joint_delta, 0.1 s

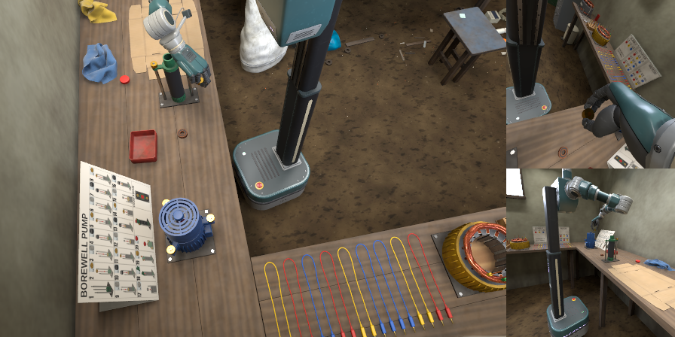R joints 62 44 -75 120 100 -73 -55, 334 -11 1102, -1 0 -100, -56 83 1, 16, tips 14 31 124, 24 61 125, 6 63 125, -10 43 56, -22 42 51. Torso joints 895. Base. Camera 502 767 2036, -19 -39 -90, -92 40 3

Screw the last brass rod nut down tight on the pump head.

R500500500500500500500485t502521493i498487495m500490496r500499500l500500500 B494457513
